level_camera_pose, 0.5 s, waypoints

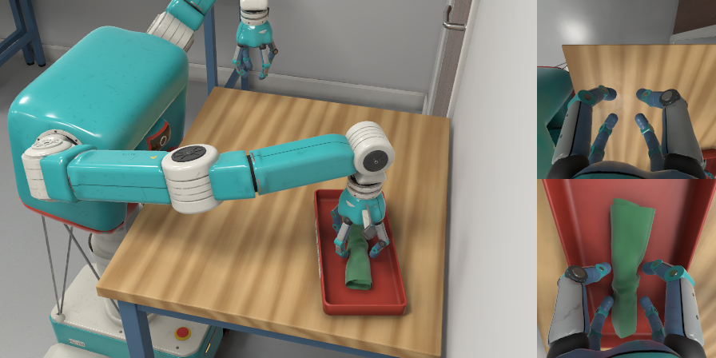R 169 828 826, 1 100 -1, -71 1 70, 61, tips 0 -37 123, 37 0 123, 0 37 123, -37 0 123. L -26 746 1313, 1 100 0, 86 -1 52, 41, tips 0 27 123, 27 0 123, 0 -27 123, -27 0 123. Camera 856, 0 64 77, 100 -1 0
R542707456501600499429501570061t500500500i500500500m500500500r500500500 L493687578501600500586499552041t500500500i500500500m500500500r500500500

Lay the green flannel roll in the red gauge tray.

R531689458501600499429501570060 L493687578501600500586499552040r499500500
